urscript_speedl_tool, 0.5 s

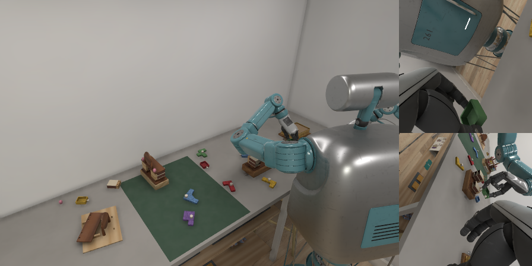R 752 687 1129, -9 91 41, -98 0 -20, 49, tips 15 15 124, 21 79 125, 4 79 125. L 468 701 1100, 35 92 17, -45 0 89, 17, tips 15 -24 124, 15 -69 126, 6 -44 64. Base. Camera 844, 0 51 86, 100 -1 0

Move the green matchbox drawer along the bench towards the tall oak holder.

speedl(in_tool([0.000, 0.000, 0.000, 0.00, 0.00, 0.00]), a=5) # right
rq_move(124) # right
set_thumb([0.000, 0.000, 0.000]) # right
set_index([0.000, 0.000, 0.000]) # right
set_middle([0.000, 0.000, 0.000]) # right
speedl(in_tool([0.033, -0.007, 0.137, 0.20, 0.01, 0.46]), a=5) # left
rq_move(249) # left
set_thumb([0.000, 0.000, 0.000]) # left
set_index([0.000, 0.000, 0.000]) # left
set_middle([0.000, 0.000, 0.000]) # left
set_base([0.000, 0.000, 0.000])
